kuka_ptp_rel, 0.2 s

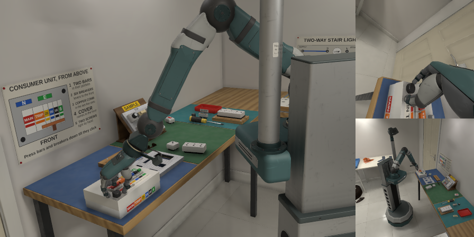R joints -85 42 109 -11 -24, 111 579 81, 25 7 -96, -24 97 1, 20, tips 15 22 124, 16 72 126, 6 44 74. Torso joints 689. Base. Camera -791 500 586, 94 -13 -31, -15 -99 -6

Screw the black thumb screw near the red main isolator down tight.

PTP_REL {A1 -1.01, A2 0.14, A3 3.72, A4 -9.02, A5 -15.18}
GRIP(15.6)
SET_thumb({thumb_x 0.2, thumb_y 4.4, thumb_z 0.0})
SET_index({index_x -0.9, index_y -6.4, index_z -0.8})
